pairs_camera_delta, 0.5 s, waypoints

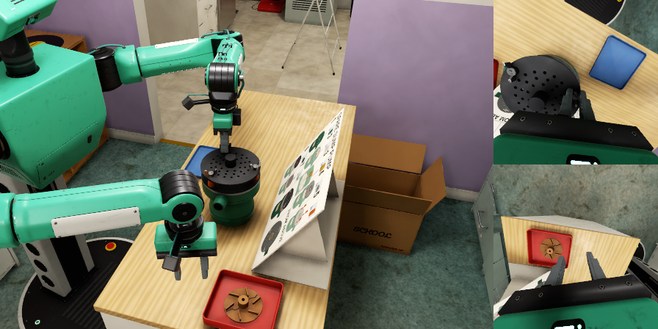R -111 217 837, 0 78 62, -100 4 -5, 42. L -61 -52 1152, -1 78 63, 3 -63 77, 13. Base. Camera 873, 1 -78 -63

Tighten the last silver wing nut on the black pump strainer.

R: position x=+0 y=+0 z=+0 | L: position x=+0 y=-8 z=-6 rotation rx=+0.0 ry=-0.3 rz=-0.3 grip=+27 | base forward=+0 left=+0 turn_left=+0.0
